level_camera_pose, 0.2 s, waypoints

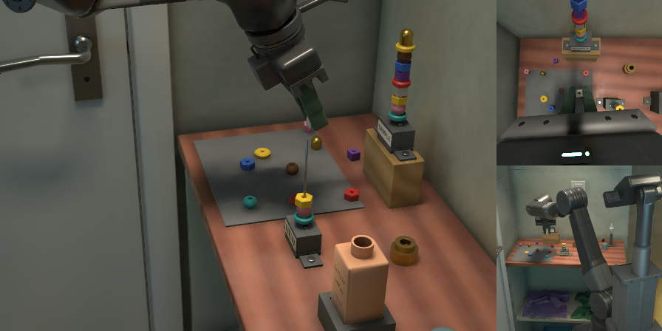R 86 480 925, 38 91 15, 34 1 -94, 14. Camera 1468, 0 51 86, 100 0 0
R521620481538591515534501406014

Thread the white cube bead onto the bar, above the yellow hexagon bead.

R519609462538591514533500406011
